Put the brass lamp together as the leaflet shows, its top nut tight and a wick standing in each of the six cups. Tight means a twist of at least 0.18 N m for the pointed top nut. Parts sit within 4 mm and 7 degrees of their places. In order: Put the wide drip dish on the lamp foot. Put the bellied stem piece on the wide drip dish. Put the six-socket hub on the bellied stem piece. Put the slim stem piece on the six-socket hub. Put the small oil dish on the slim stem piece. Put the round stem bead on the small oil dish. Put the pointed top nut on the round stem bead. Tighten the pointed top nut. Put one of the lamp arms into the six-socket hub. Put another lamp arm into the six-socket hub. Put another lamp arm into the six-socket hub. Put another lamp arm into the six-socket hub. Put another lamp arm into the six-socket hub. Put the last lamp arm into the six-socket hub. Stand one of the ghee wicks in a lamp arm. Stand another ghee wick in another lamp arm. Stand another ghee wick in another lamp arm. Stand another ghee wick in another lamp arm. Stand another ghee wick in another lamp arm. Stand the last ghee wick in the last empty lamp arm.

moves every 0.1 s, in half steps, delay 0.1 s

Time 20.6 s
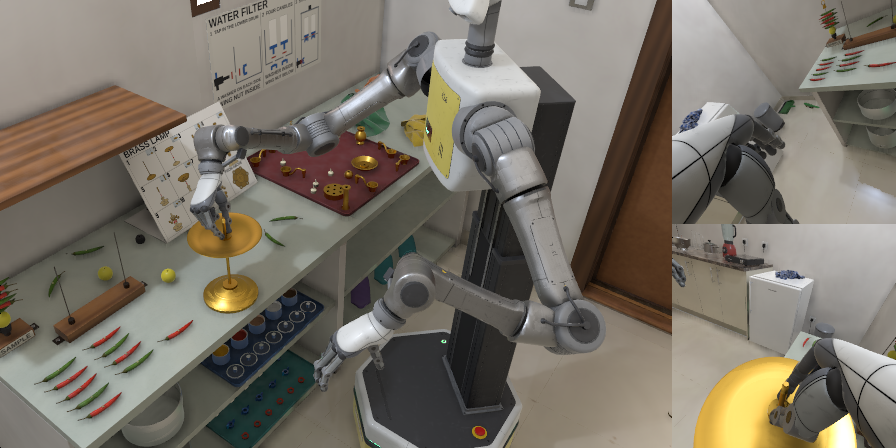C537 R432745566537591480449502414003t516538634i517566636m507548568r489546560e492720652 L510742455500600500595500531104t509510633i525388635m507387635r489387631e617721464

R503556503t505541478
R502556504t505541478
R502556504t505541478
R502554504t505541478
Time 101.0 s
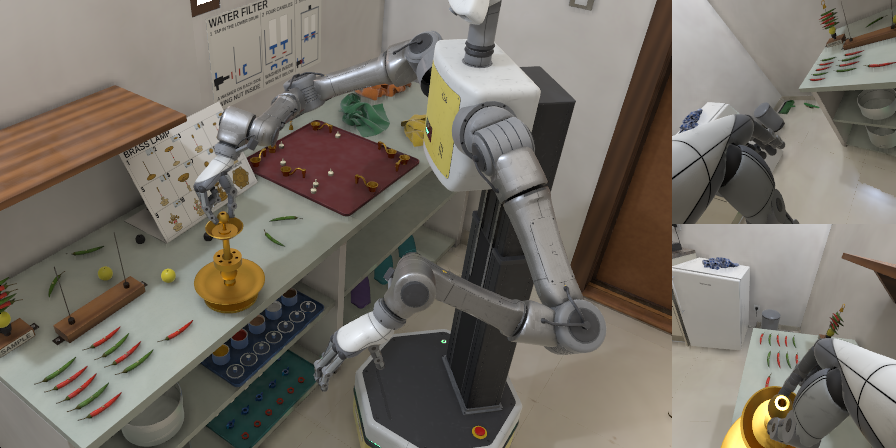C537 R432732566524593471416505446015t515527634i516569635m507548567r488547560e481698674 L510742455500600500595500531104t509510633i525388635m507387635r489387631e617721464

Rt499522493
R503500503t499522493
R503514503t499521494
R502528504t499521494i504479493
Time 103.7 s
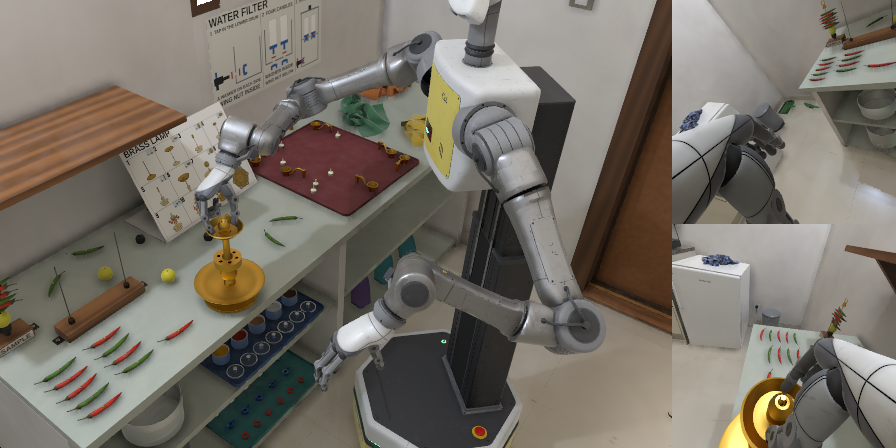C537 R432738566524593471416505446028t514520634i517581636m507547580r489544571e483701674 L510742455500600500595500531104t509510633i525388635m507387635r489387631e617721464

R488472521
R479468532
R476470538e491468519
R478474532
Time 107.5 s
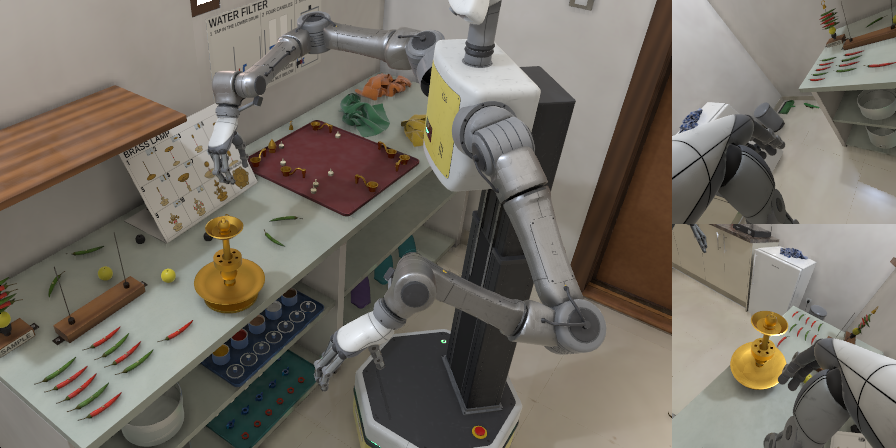C537 R437731621528596500455513412060t512513634i525589636m507590635r489544571e489665707 L510742455500600500595500531104t509510633i525388635m507387635r489387631e617721464

R536514620511456504500t500501500i500498500m500496500r500499500e536488541
R535516618511456504500t500507499i500495499m500496499r500500499e538490540
R536518620511458506500t500501500i500499500m500499500r500501500e540486539
R536520620511458506500t500502500i500499500m500499500
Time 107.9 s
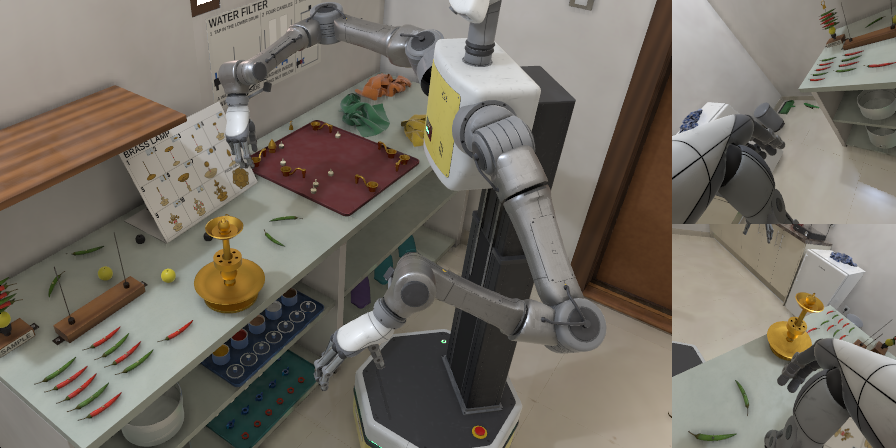C537 R444735648522596516484519403053t513517634i525586635m506587635r489543571e498661718 L510742455500600500595500531104t509510633i525388635m507387635r489387631e617721464

R537522617510458507500t500498500i500501500r500500501
R537526617508458507500t500499500
R537528619508458507500
R537528619508458507500
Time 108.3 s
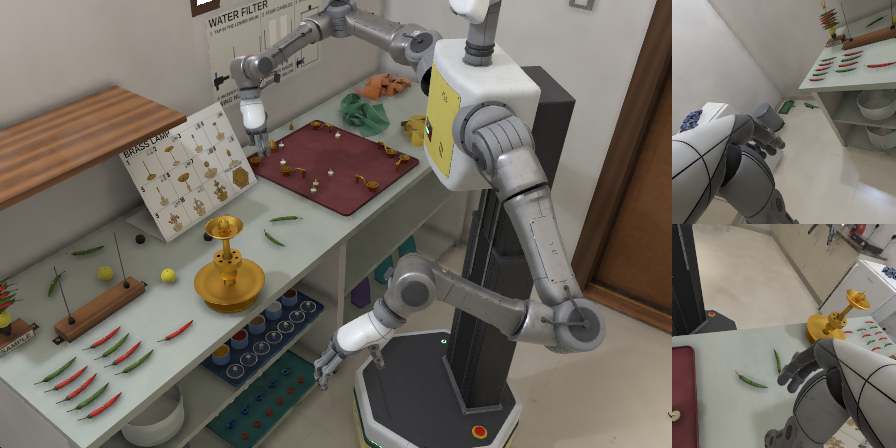C537 R451740674509596526514525404055t513516634i525587635m506586635r489543571e509659727 L510742455500600500595500531104t509510633i525388635m507387635r489387631e617721464

R537530617508458507500e542482525
R535534618507458510500
R534536617505460511500
R529536616504462509500
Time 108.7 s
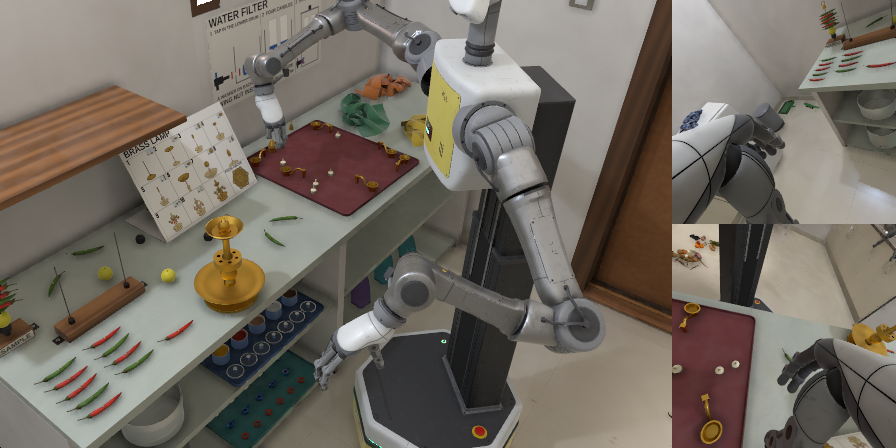C537 R457747700492595530541531414055t513515634i526587635m506586635r489543571e519655733 L510742455500600500595500531104t509510633i525388635m507387635r489387631e617721464

R514538617503468507500
R497542618503476505500
R483546616503482505500
R472546612504486505500
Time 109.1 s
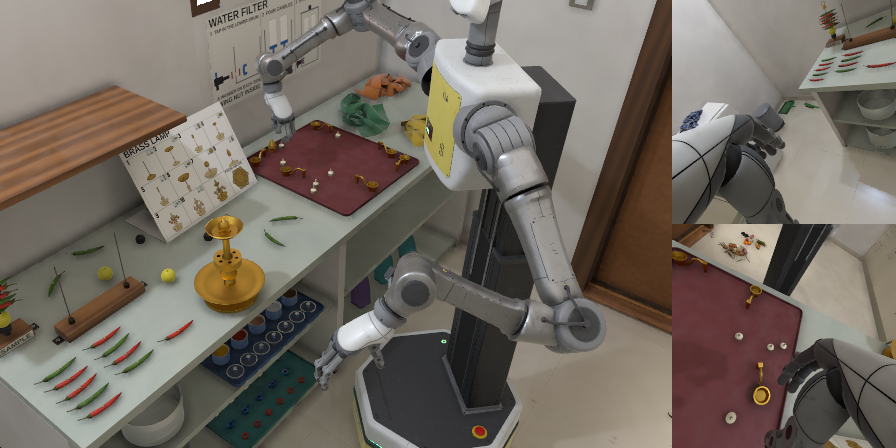C537 R458757726481594528557534425055t513515634i526587635m506586635r489543571e525657736 L510742455500600500595500531104t509510633i525388635m507387635r489387631e617721464

R470546611503488503500e464546479
R471546608502490504500
R472548597503490505500
R479554578503492503500
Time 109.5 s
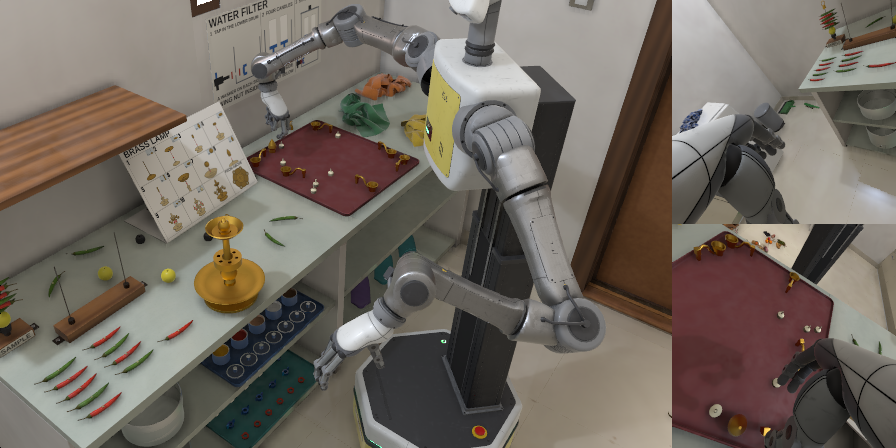C537 R451767750476593526563536431055t513515634i526587635m506586635r489543571e518667732 L510742455500600500595500531104t509510633i525388635m507387635r489387631e617721464

R488552545503496503500
R494542516
R499522503
R502506499503500501500
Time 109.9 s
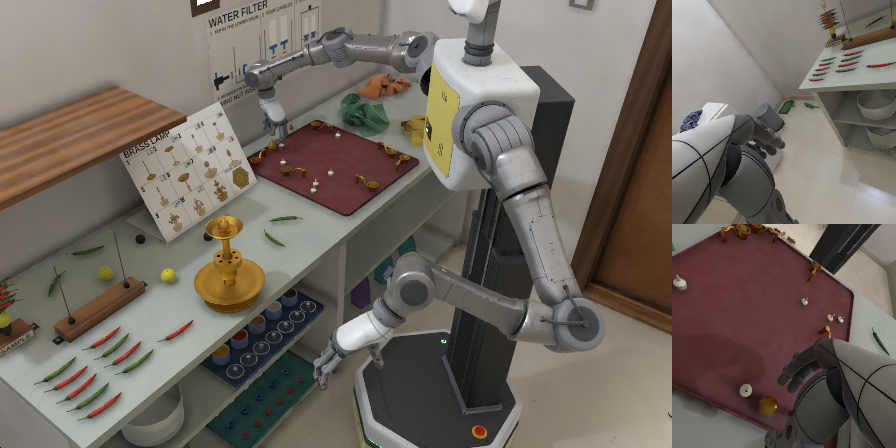C537 R448778759474593526565537433055t513515634i526587635m506586635r489543571e510681724 L509742455500600500595500531104t509510633i525388635m507387635r489387631e617721464

R504498498
hold
hold
hold
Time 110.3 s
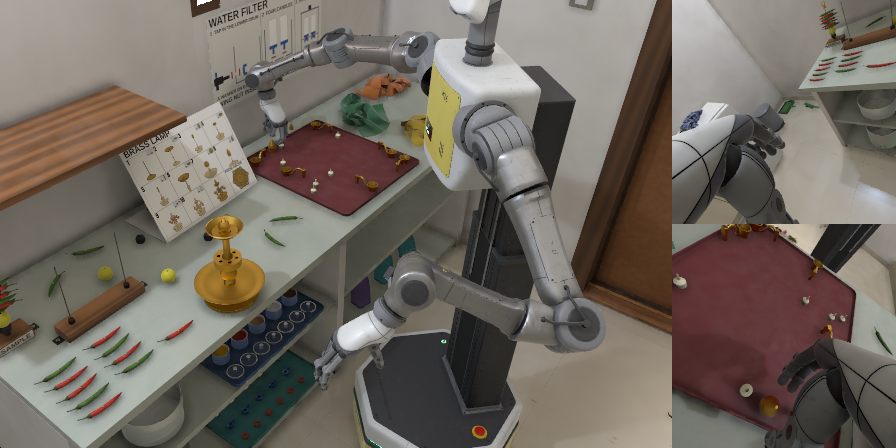C537 R448778759474593526565537433055t513515634i525587635m506586635r489543571e510682724 L510742455500600500595500531104t509510633i525388635m507387635r489387631e617721464

hold
R501496497
R500496496
hold
hold
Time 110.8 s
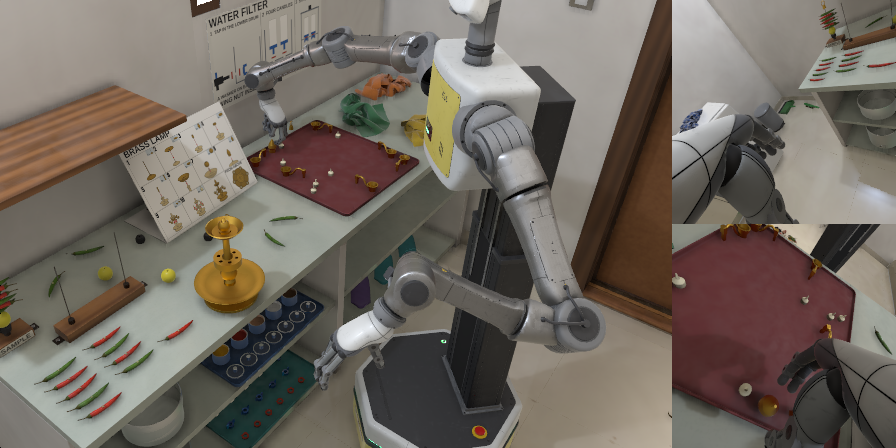C537 R448778759474593527564537433055t513515634i526587635m506586635r489543571e510682724 L510742455500600500595500531104t509510633i525388635m507387635r489387631e617721464

hold
R504514498t500503500i500497500m500497500
R504530498t501505500i500495500m500495500
R502538499i500495500
R500538500t501504500i500495500m500495500
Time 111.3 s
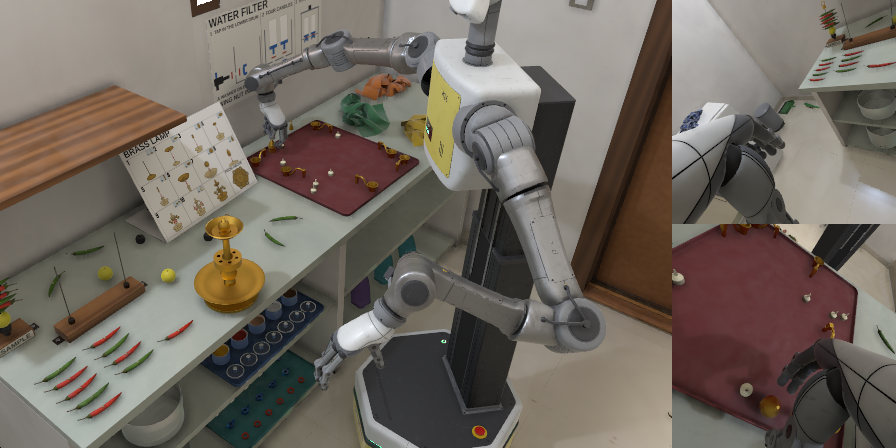C537 R448783759474593526565537433048t513518634i525583635m506583635r489543571e507687720 L510742455500600500595500531104t509510633i525388635m507387635r489387631e617721464

R500534500t501503500i500495500m500495500
R502526499503500501500t500503500i500495500m500495500
R503514497t500503500i500495500m500495500e471528456
R504502498502500499500t500503500i500495500m500495500e479516468
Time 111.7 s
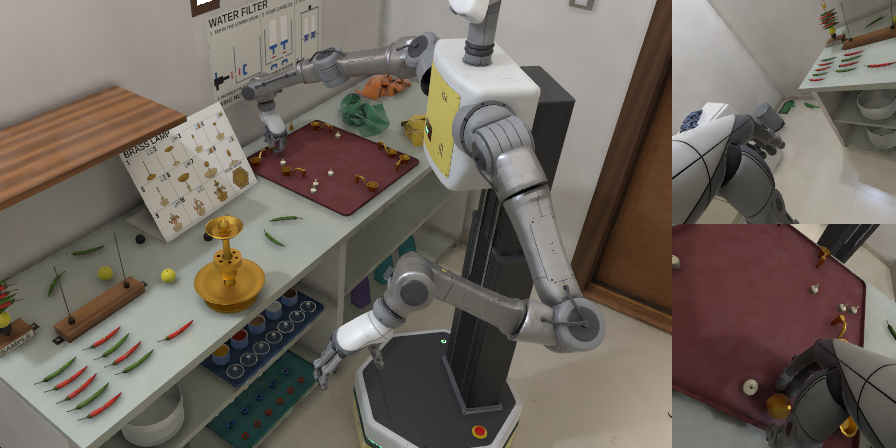C537 R448790759474593527564538433038t514522634i525577635m506577635r489543571e501695710 L509742455500600500595500531104t509510633i525388635m507387635r489387631e617721464

Rt501503500i500495500m500495500
Rt501503500i500495500m500495500
Rt501503500i500495500m500495500
Rt501503500i500495500m501500500
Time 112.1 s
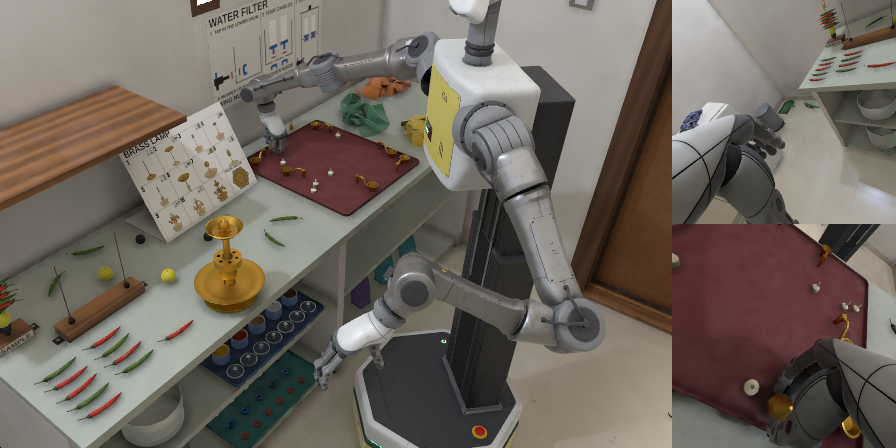C537 R448790759474593527565538434030t514525634i525572635m506571635r489543571e500696708 L510742455500600500595500531104t509510633i525388635m507387635r489387631e617721464

Rt501503500i500495500m500501500
Rt500500501i500499500m500499500
Rt500506499i499497499m500495499r500500499
Rt501513497i499494498m500492498r500500497
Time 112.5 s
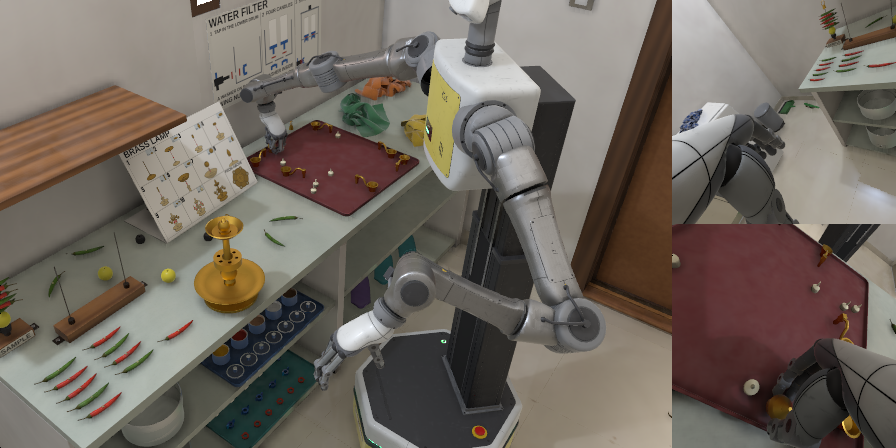C537 R448790759474593527565538434027t515526634i526568636m507570636r489543571e500696708 L510742455500600500595500531104t509510633i525388635m507387635r489387631e617721464

Rt501517495i499492497m500491496
Rt501511497i499495498m500494497r500500497
R499484498t500510498r500500497e518480529
R503464497t500510498m499494498r500500497e545452569
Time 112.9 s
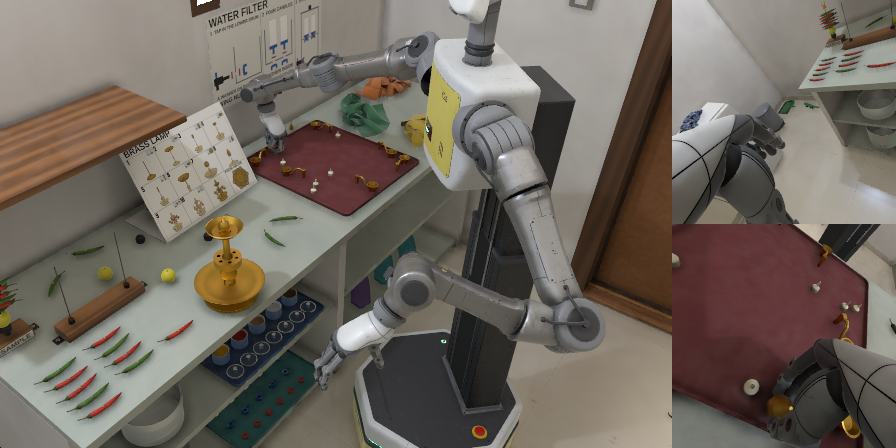C537 R448790759474593527565538434023t515528634i526568635m507569635r489543568e500696708 L510742455500600500595500531104t509510633i525388635m507387635r489387631e617721464

R512444488500498500500t501512497i499494498r500500497
R517428466498496501500t501514496i499493498m500493497r500501497
R521424444498494501500t501515496m500492497r500501497
R527428419498492501500t501515496i499492498r500501497
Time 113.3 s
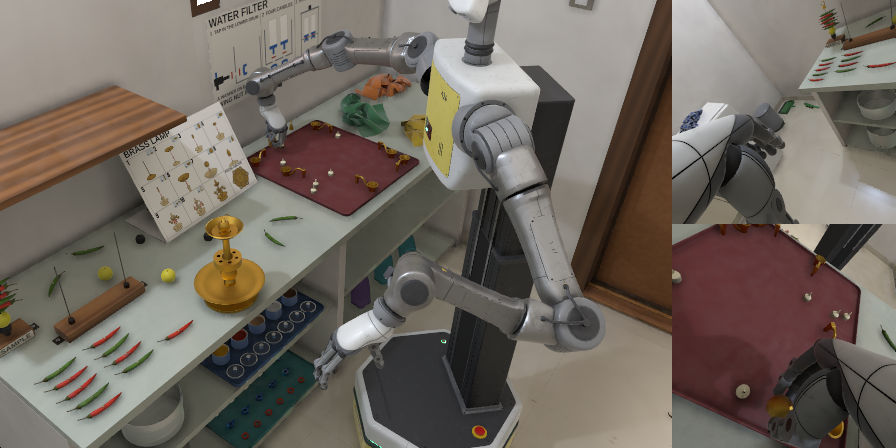C537 R449780756474593527566538435023t515529634i525568635m506569635r489544564e512682725 L510742455500600500595500531104t509510633i525388635m507387635r489387631e617721464

R531436400498490501500t501514496
R532438393497488499500t500514497r500501498
R532438393497488499500t500514497e525440517
R530438394497486499500t500514497r500502499
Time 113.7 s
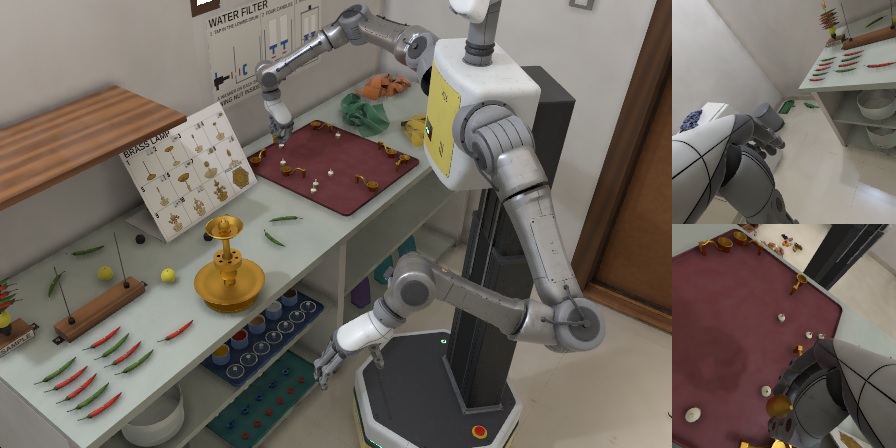C537 R455767736471592526570538440023t515529634i526568635m507569635r489545561e523665735 L510742455500600500595500531104t509510633i525388635m507387635r489387631e617721464

R523438392497484499500t500514496
R511440389497478499500t500515496
R497444389497470499500t500515496
R486448390499464498500t500514496
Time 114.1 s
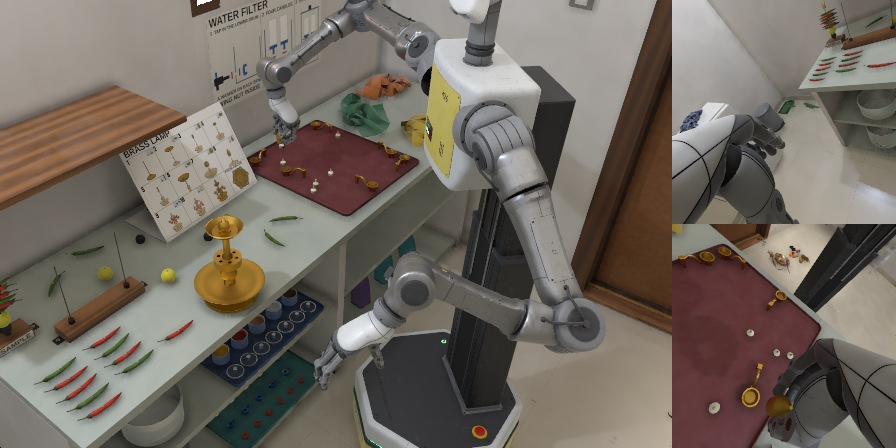C537 R460754712468592521577538450023t515529634i526568635m507569635r489547560e525657736 L510742455500600500595500531104t509510633i525388635m507387635r489387631e617721464

R479450388499460498500t500514496
R478450389500460500500t500514496e443510471
R478452389500460500500t500514496e437506463
R479454388498460501500t500514496
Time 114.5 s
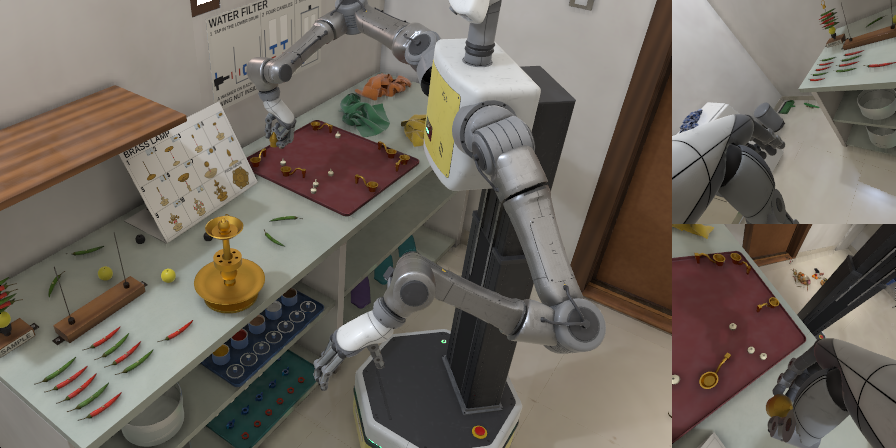C537 R456743687464593511589538474023t515529634i526568635m507569635r489547560e516658732 L509742455500600500595500531104t509510633i525388635m507387635r489387631e617721464

R479458388498460501500t500514496
R479460387500460500500t500514497
R479462387500460500500t500514497e422502430
R477464387500460500500t500514497
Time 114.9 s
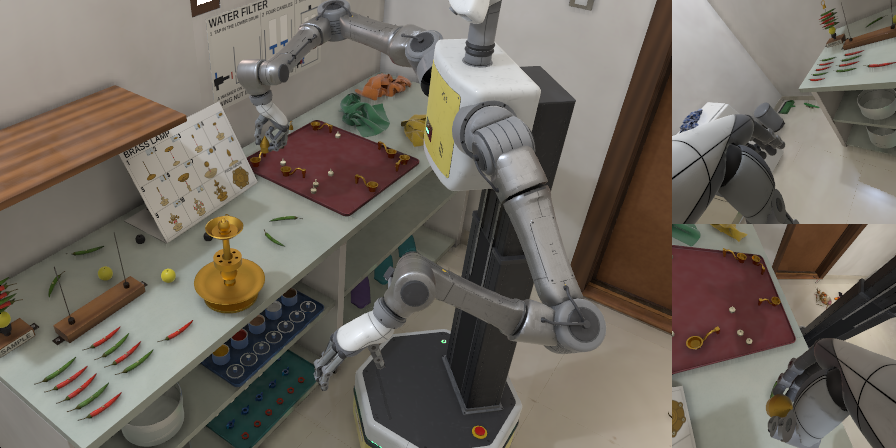C537 R451734662462593500593538503023t515529634i526568635m507569635r489547560e502661721 L510742455500600500595500531104t509510633i525388635m507387635r489387631e617721464

R477464387500460500500t500514496
R478466385500460500500t500515496
R478470385498458501500t500515496
R478474385498458501500t500514496
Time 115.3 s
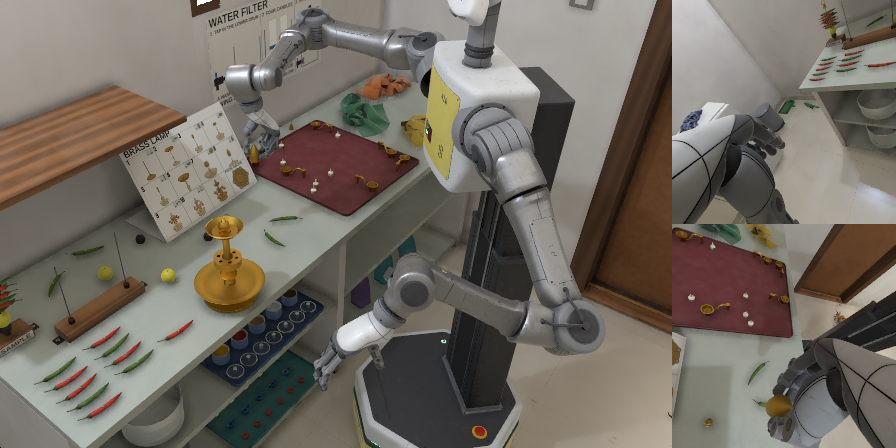C537 R445727636465593489588537531023t515529634i526568635m507569635r489547560e486661703 L510742455500600500595500531104t509510633i525388635m507387635r489387631e617721463

R479476387500458500500t500514496e448496396
R478478385500458500500t500514496e452488392 Le497496503
R476482386499458503500t500514496e459484387
R476488386499458503500t500514496e467492385
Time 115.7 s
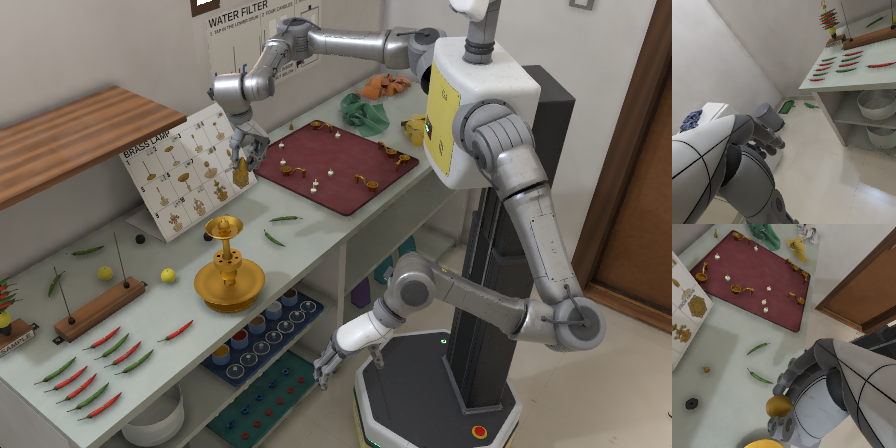C537 R440722609471593478573536558023t515529634i526568635m507569635r489547560e474660681 L510742455500600500595500531104t509510633i525388635m507387635r489387631e617720464

R477486387498460501500t500514496e474470386
R481492392498466501500t500514496e484470389
R483494400497474503500t500514496e490488397
R487504415497486503500t500514496e498504410
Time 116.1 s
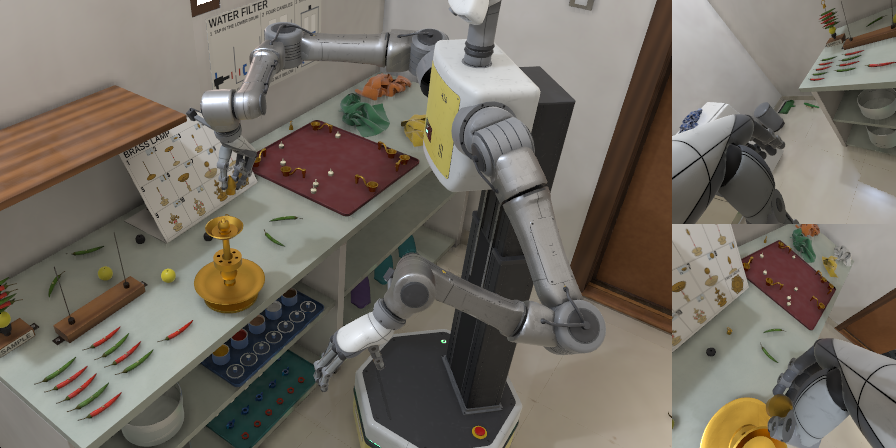C537 R435720583480593470553536577023t515529634i526568635m507569635r489547560e469655655 L510742455500600500595500531104t509510633i525388635m507387635r489387631e617721464

R494514434499496503500t500514497
R498520461t499514497
R500520485t499514497
R500512500t499515496
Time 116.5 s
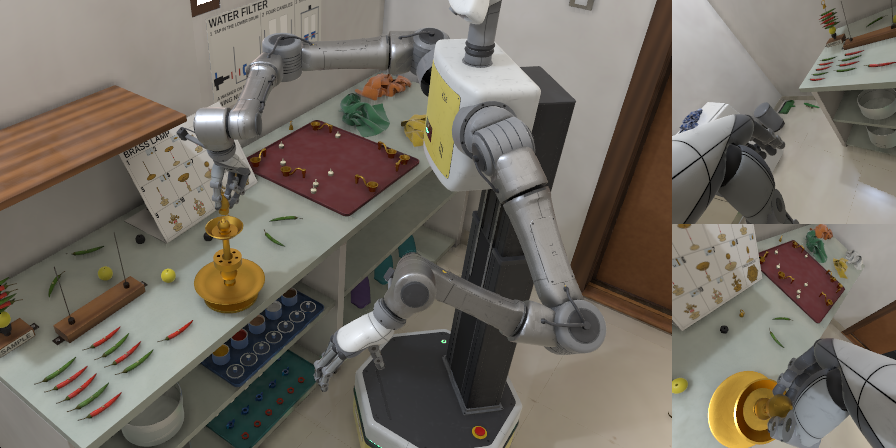C537 R434723567481593469547536580023t515529634i526568635m507569635r489547560e469657639 L510742455500600500595500531104t509510633i525388635m507387635r489387631e617721464

R502502504498500501500t499515496
Rt499515496
Rt499515496
Rt499515496
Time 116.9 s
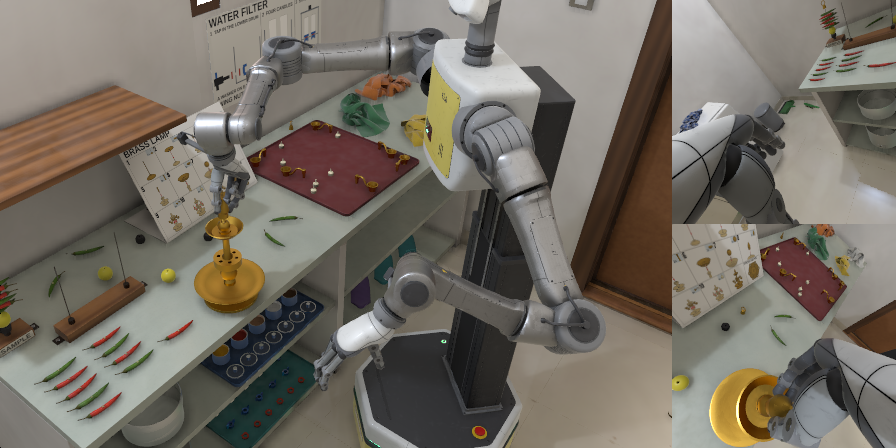C537 R433725567481593468547537580023t515529634i526568635m507569635r489547560e469658638 L510742455500600500595500531104t509510633i525388635m507387635r489387631e617721464

Rt499515496
R503498505t499515496
R503498507t499515496
Rt499515496
Rt499515496
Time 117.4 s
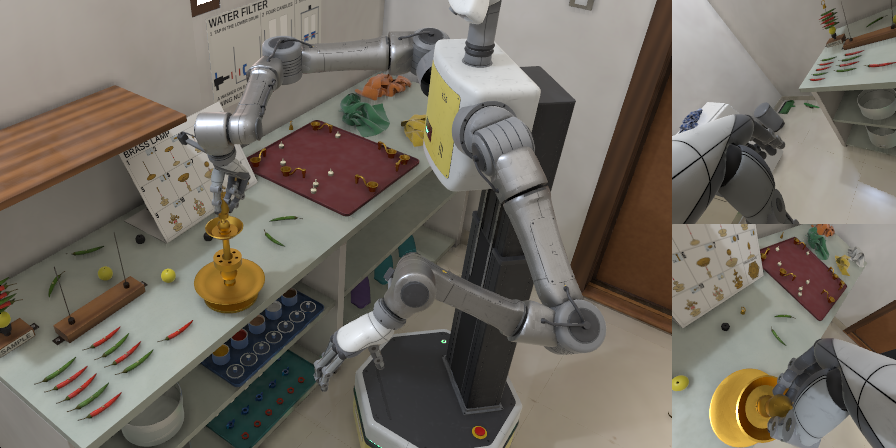C537 R433725567480593468547537580023t515529634i526568635m507569635r489547560e469658639 L510742455500600500595500531104t509510633i525388635m507387635r489387631e617721464

Rt499515496
Rt499515496
R501498502502500499500t499515496
R498498501505500496500t499515496
R500500500t499515496
R503502501t499515496
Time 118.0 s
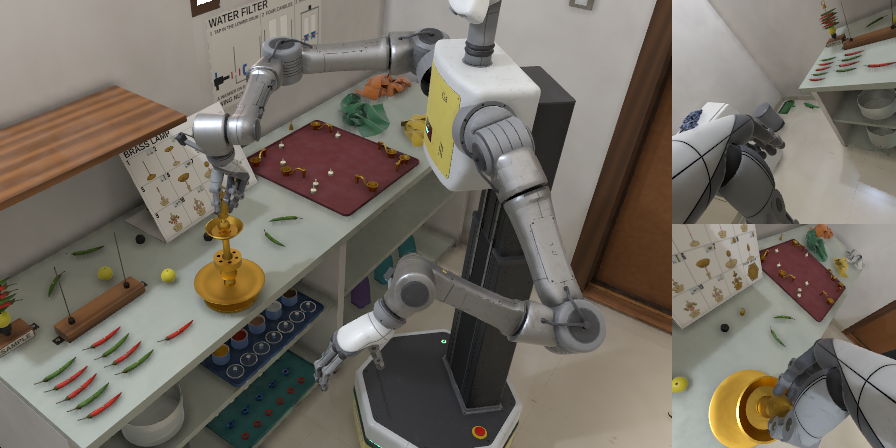C537 R433725567482594470548535580023t515529634i526568635m507569635r489547560e469658637 L510742455500600500595500531104t509510633i525388635m507387635r489387631e617721464

Rt499515496
R503500505500500500500t499515496
R503504505t499515496
R503506503t499515496
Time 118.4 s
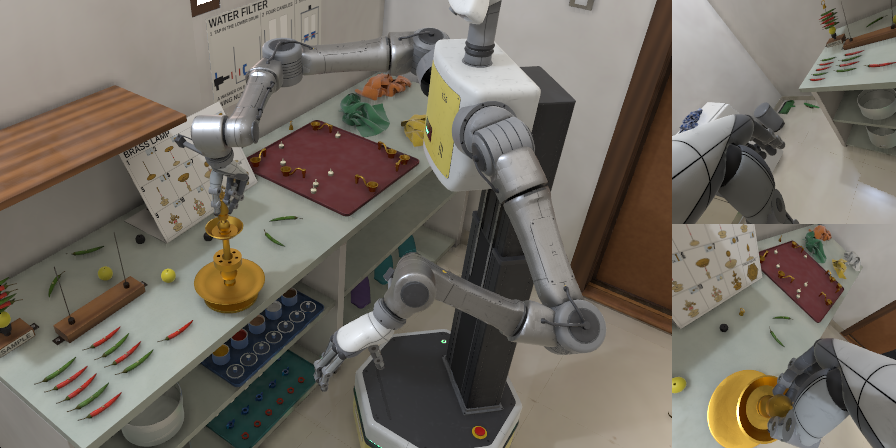C537 R433726567482594470548534581023t515529634i526568635m507569635r489547560e469659637 L510742455500600500595500531104t509510633i525388635m507387635r489387631e617721464

R503508501t499515496
R501508502t499515496
R502504504t499515496
R503496503t499515496i499493498
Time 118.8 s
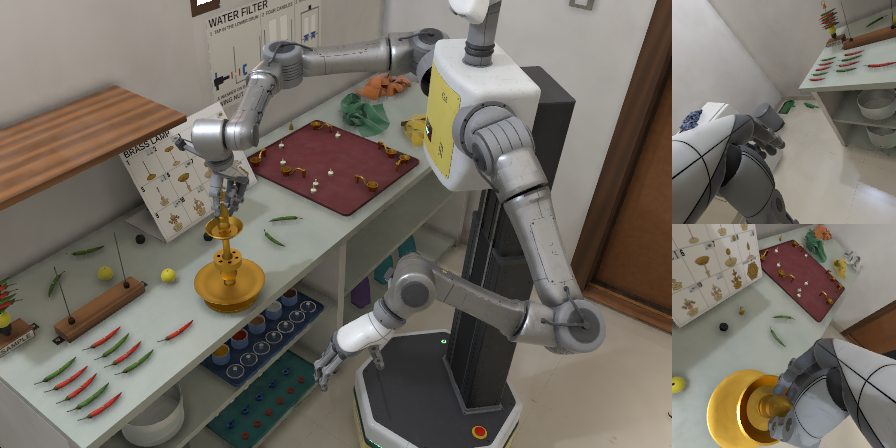C537 R433728567483594470548534581023t515529634i526567635m507569635r489547560e469660636 L510742455500600500595500531104t509510633i525388635m507387635r489387631e617721464

Rt499515496
Rt499515496
Rt499515496
Rt499515496
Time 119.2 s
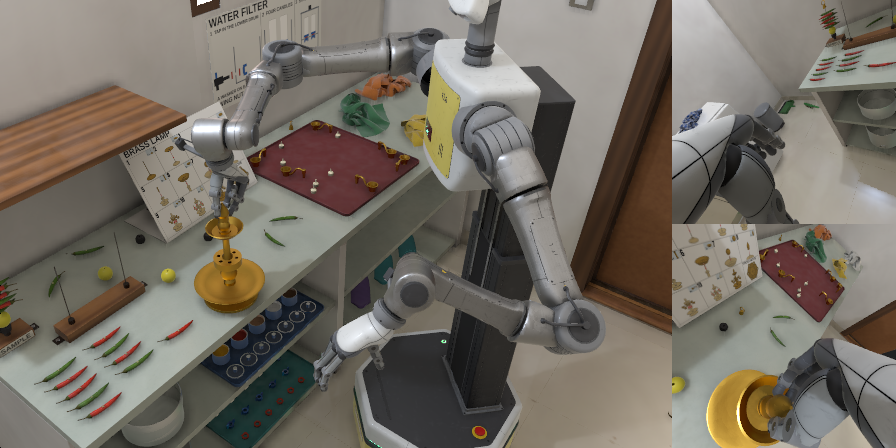C537 R433728567483594470548534581023t515529634i526567635m507569635r489547560e469660637 L510742455500600500595500531104t509510633i525388635m507387635r489387631e617721464

Rt499515496m500493497
R503498503500506500500t498514496
R503498501500516500500t498514496i499494498
R504498500500532500500t498513496m500494498
R506498499500554500500t498513497
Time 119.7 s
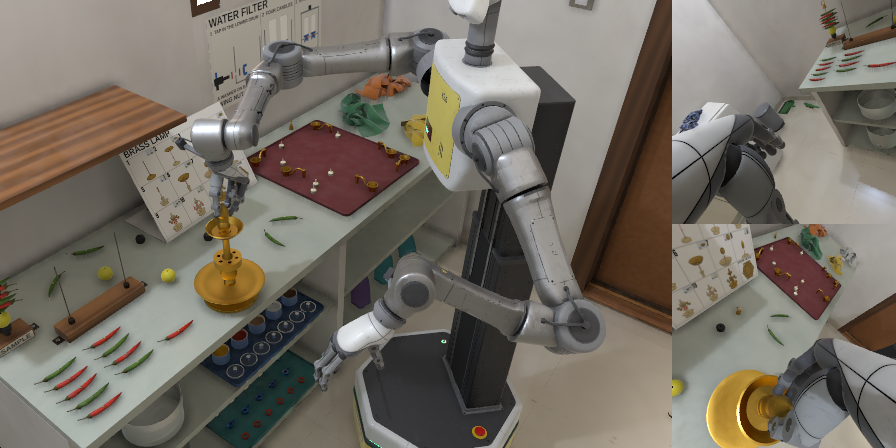C537 R433728567480594472555534576023t515529634i526567635m507569635r489547560e469661636 L510742455500600500595500531104t509510633i525388635m507387635r489387631e617721464

R506498499500574500500t498513497
R505498497498592501500t498512497e500508496
R505498496498602501500t498512497
R505498496498606501500t498512497e499504512
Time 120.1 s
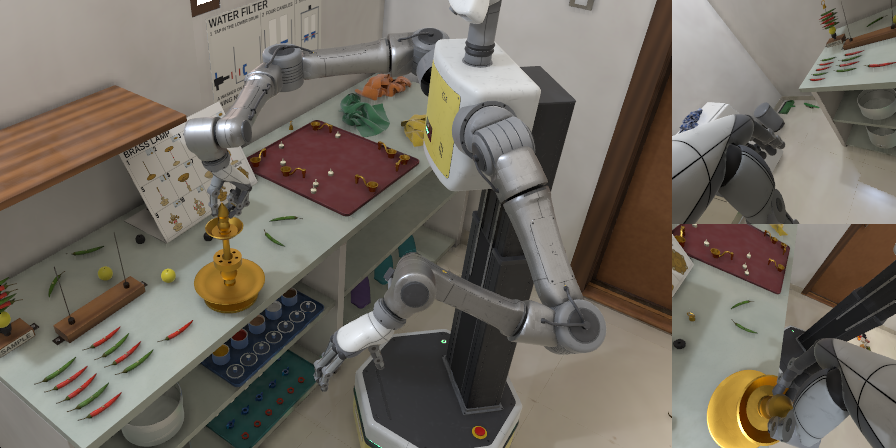C537 R433728567469594486585534539023t515529634i526568635m507569635r489547560e469662636 L510742455500600500595500531104t509510633i525388635m507387635r489387631e617721464

R502498495498606501500t498512497
R500498496497606499500t498512497
R498498496497606499500t498512497e499502527
R497498497498606501500t498512497
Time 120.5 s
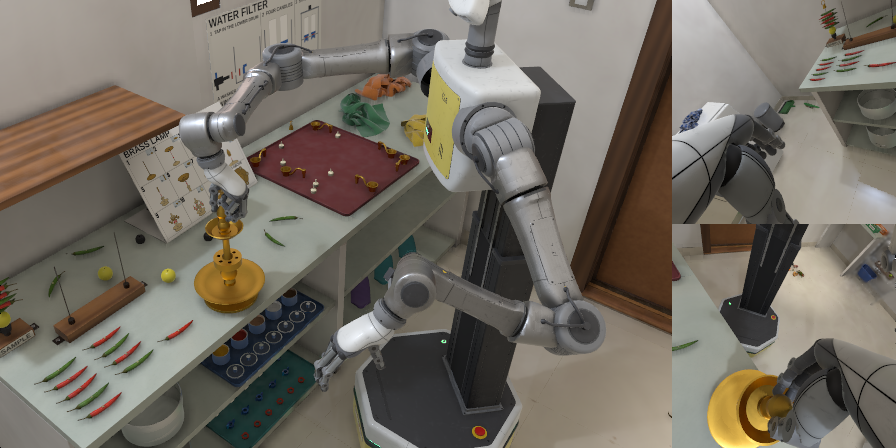C537 R434728566470594516583534456023t515529634i526568635m507569635r489547560e469663641 L510742455500600500595500531104t509510633i525388635m507387635r489387631e617720464

R497498497498606501500t498512497e498494534
R496498500498606501500t498512497
R494498501498606501500t498512497
R495498503499606503500t498512497
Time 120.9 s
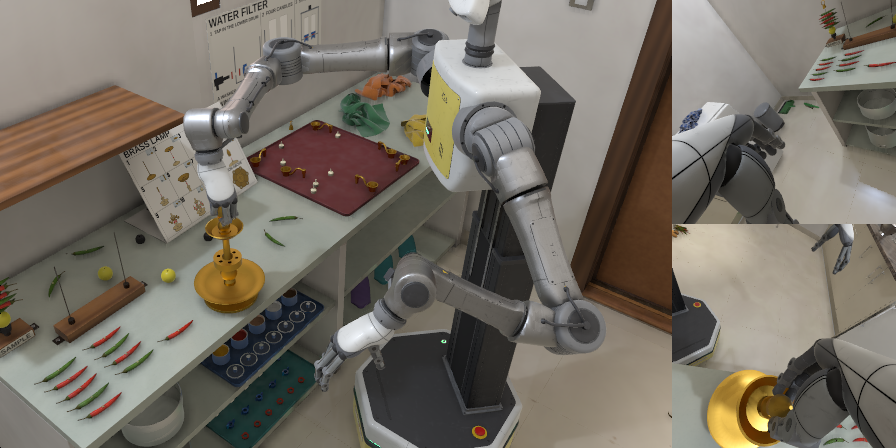C537 R433728565491594533525534409023t515529634i526568635m507569635r489547560e469662649 L510742455500600500595500531104t509510633i525388635m507387635r489387631e617721463

R494498505499606503500t498512497
R494498507498606501500t498512497e500492520
R494498507500606500500t498512497e502492510
R495498509501606502500t498512497e501498502 Le496498502
